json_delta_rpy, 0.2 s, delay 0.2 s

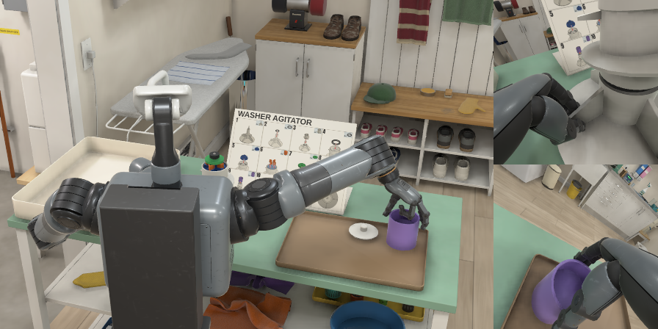R 513 -620 91, 0 0 -100, -44 -90 0, 96, tips 16 -12 122, 29 103 124, 6 107 125, -13 41 66. L 597 38 38, -16 -44 -88, -94 34 0, 0, tips 17 -38 123, 24 -54 124, 6 -54 124, -13 -54 120. Base. Camera -1220 -272 1161, 88 7 -46, 8 -100 1

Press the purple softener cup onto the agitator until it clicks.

{"right": {"grip": 0.97, "thumb": {"thumb_x": -0.1, "thumb_y": 2.9, "thumb_z": 0.4}, "index": {"index_x": -0.3, "index_y": -5.4, "index_z": 0.7}, "middle": {"middle_x": 0.0, "middle_y": -4.1, "middle_z": 0.0}}}
